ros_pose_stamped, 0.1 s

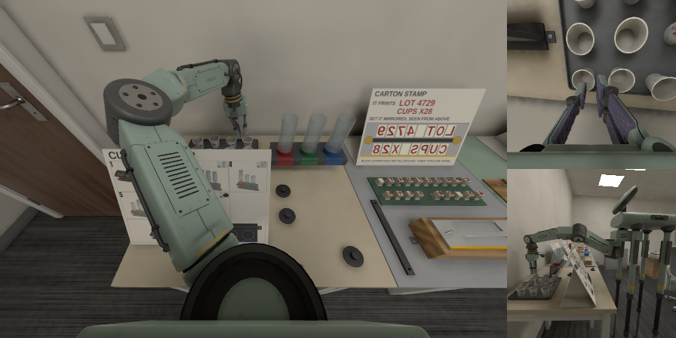R 834 51 91, 0 -15 -99, 0 99 -15, 17. Base. Head 0 50. Camera 233 0 554, 64 0 -77, 0 -100 0
pose: {position: {x: 0.8337, y: 0.0507, z: 0.0915}, orientation: {x: -0.001, y: -0.997, z: 0.074, w: 0.002}}
gripper: {position: 0.0167}
base: {forward: 0.0000, left: 0.0000, turn_left: 0.000}
head: {pan: 0.000, tilt: 0.874}

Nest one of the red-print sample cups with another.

pose: {position: {x: 0.8333, y: 0.0504, z: 0.0656}, orientation: {x: -0.001, y: -0.997, z: 0.074, w: 0.001}}
base: {forward: -0.0001, left: -0.0002, turn_left: 0.000}
